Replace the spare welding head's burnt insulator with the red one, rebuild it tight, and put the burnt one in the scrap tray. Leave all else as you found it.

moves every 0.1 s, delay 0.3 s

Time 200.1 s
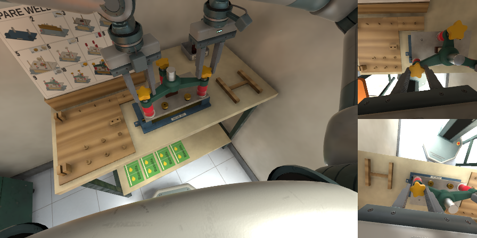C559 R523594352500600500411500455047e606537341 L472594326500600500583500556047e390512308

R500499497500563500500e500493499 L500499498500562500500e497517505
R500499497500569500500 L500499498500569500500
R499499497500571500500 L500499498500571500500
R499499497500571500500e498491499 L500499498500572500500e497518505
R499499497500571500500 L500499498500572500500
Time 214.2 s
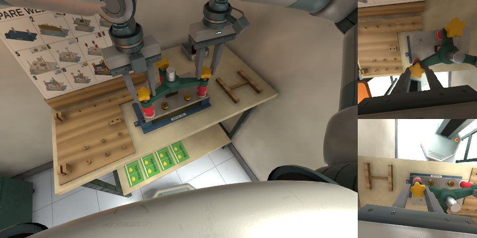C559 R523595352500600500406500467047e606537341 L472595326500600499590500544047e390515309

R499499498500559500500 L500500498500569499500e498517504
R499499498500559500500 L500500498500569499500
R499499498500559500500e499491499 L500500498500568499500
R499499498500559500500 L500500498500569499500
R499499498500559500500 L500500498500569499500
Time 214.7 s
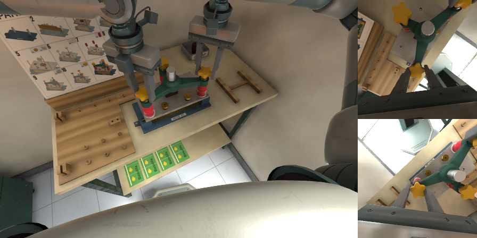C559 R523595352500600500412500548047e607534340 L472595326499600500587501451047e389521311

R499499498500559500500 L500500498499569499500
R499499498500559500500e498493500 L500500498499569499500e498515502
R499499498500559500500 L500500498499569500500
R499499498500559500500 L500500498499569500500
R499499498500559500500 L500500498499569500500
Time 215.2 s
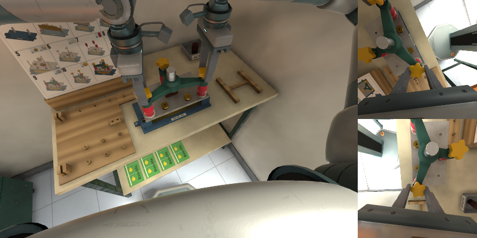C559 R523595352500600500480500598047e607531340 L471595326500600501504501400047e388528312

R499499498500559500500e496493500 L500500498499569500500
R499499498500559500500 L500500498499569500500
R499499498500559500500 L500500498499569500500e500512502
R499499498500559500500 L500500498499569500500
R499499499500559500500e497491499 L500500498499568501500
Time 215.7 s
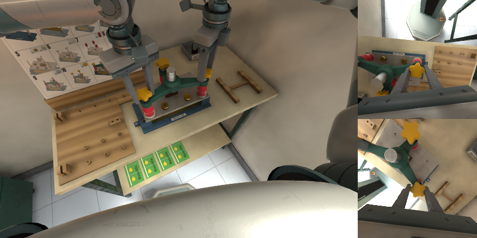C559 R522595352500600500555500584047e606528339 L471595326500600501424501435047e388534313

R499499499500557500500 L500500498500563501500
R499499499500553500500 L500500498500556501500
R499499498500547500500 L500500498500548501500
R499499498500539500500 L500500498500539501500
R499499498500526500500 L499500498500526501500
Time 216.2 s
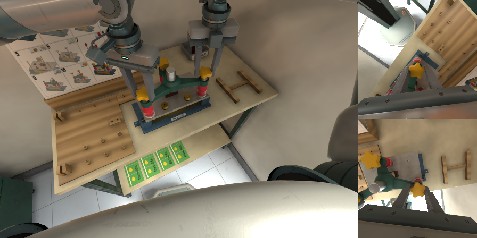C559 R522595352500600500600500505047e606524338 L471595327501600500407500537047e388538313

hold
hold
hold
hold
R499499498500500500500
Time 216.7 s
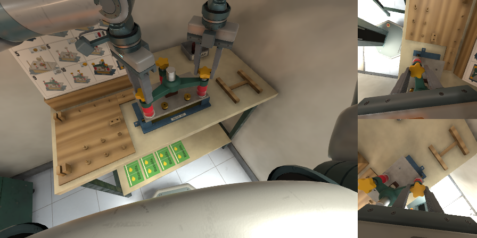C559 R522595352500600500593500464047e605523338 L471595327501600500430500572047e388541314

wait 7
R499499498500500500516 L499500498500501500516
hold
hold
R499494499 L499493499
R500486499500501500500 L500483499
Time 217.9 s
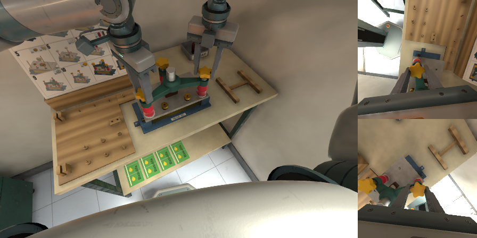C559 R522595352500600500593500463063e605523338 L471595327500600500431500572059e388541314

R500472498500500500500 L499468497500498500500e502477498
R502459497500498500505 L498455495500494500504e498456492
R508455493500490500500 L495454487500483500500e496451488
R516459487500479500508 L492463478500469500503e490456484
R524468481500469500500 L490475470500456500500e487467483
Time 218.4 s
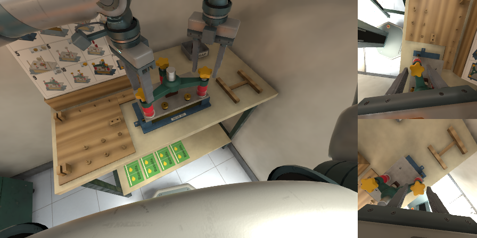C559 R522592352500600500593500462063e606521337 L471592327500600500431500573063e389538314

R529475478500462500505 L488482466500449500504e484469480
R531480478500460500500 L487485464500446500500
R531483477500460499500 L486486463500445500504
R528485479500464499500 L486486463499445500500
R523487482500470499500 L486487464499446500500e485469474
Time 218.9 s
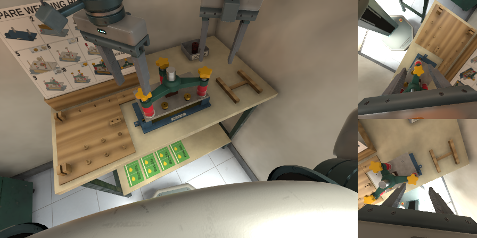C559 R529575347499600500600501493078e613516332 L468576318500600500406500534074e385520308

R515491488499479499500 L488489468499452500500e488471475
R508495493499489499503 L490491474500460500500
L493493481499473500500
L495496490499485500500
hold
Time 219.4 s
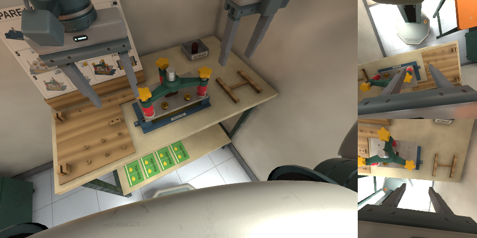C559 R540570340499600501592500539078e623518326 L463571305500600500407500464078e378507297

hold
hold
L500499498
hold
hold
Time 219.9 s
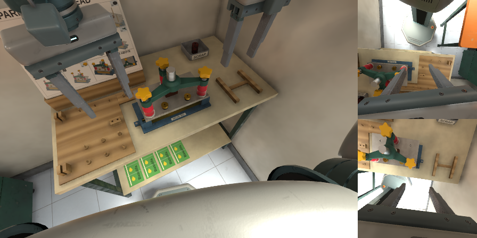C559 R541569339500600500589500545081e623518325 L461569299500600500423500437078e376502293

hold
hold
hold
hold
hold
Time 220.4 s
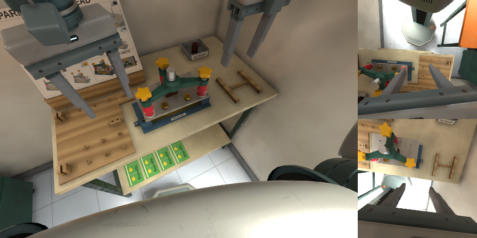C559 R541569339500600500590500545081e623518325 L461569299500600500422500437078e376502293

hold
hold
hold
hold
hold
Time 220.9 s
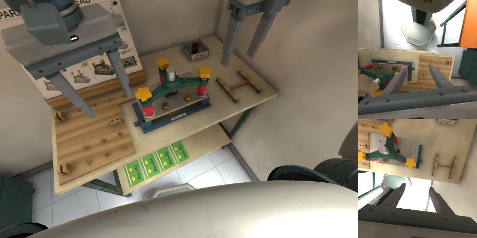C559 R541569339500600500590500545081e623518325 L461569299500600500422500437078e376502293

done
